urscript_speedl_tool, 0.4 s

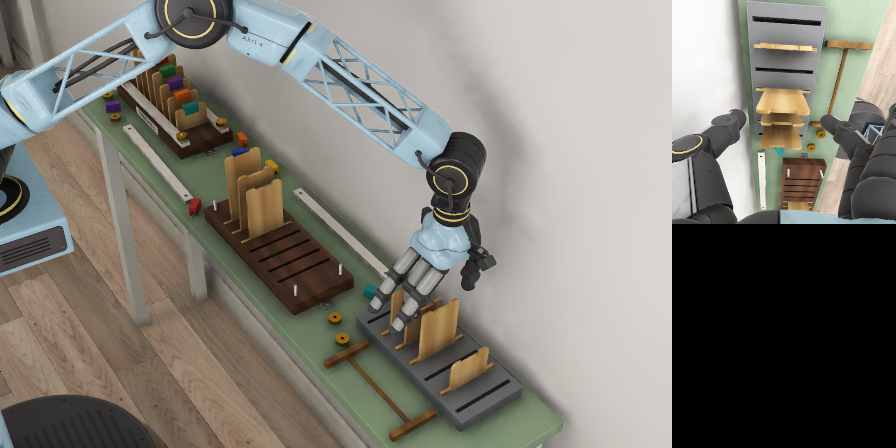R 186 1114 1162, -1 100 0, -82 -1 -57, 97, tips 0 -62 176, 30 125 157, 0 59 178, -30 125 157. Base. Camera 1284, 0 63 77, 100 0 0

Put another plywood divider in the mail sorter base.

speedl(in_tool([0.001, 0.001, 0.002, 0.01, 0.00, 0.00]), a=5)
rq_move(92)
set_thumb([0.000, 0.000, 0.000])
set_index([0.000, 0.000, 0.000])
set_middle([0.000, 0.000, 0.000])
set_ring([0.000, 0.000, 0.000])
set_base([0.000, 0.000, 0.000])
